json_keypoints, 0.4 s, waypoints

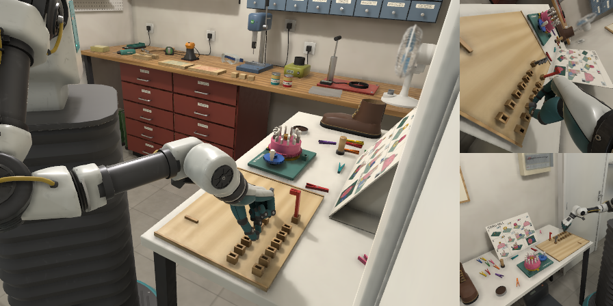R 406 -384 71, 23 -26 -94, 73 68 0, 2, tips 15 35 124, 16 61 125, 6 44 67, -10 40 59, -21 39 54. Base. Camera 158 -885 535, 30 84 -45, 95 -31 5
{"arm": {"points": [377.6, -353.1, 183.7, 397.6, -391.5, 71.2, 413.9, -376.3, 71.2], "thumb": [14.7, 35.0, 124.3], "index": [15.6, 60.6, 125.3], "middle": [6.4, 44.0, 66.7], "ring": [-10.1, 40.3, 59.1], "little": [-21.1, 39.3, 53.8]}, "base": [0.0, 0.0, 0.000]}

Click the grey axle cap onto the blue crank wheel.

{"arm": {"points": [414.8, -266.1, 200.3, 444.5, -296.7, 87.7, 454.9, -279.6, 87.5], "thumb": [15.9, 47.5, 120.5], "index": [17.5, 48.4, 121.4], "middle": [6.4, 44.0, 64.1], "ring": [-10.2, 40.9, 57.8], "little": [-21.2, 40.6, 51.5]}, "base": [-0.3, 0.2, -0.001]}
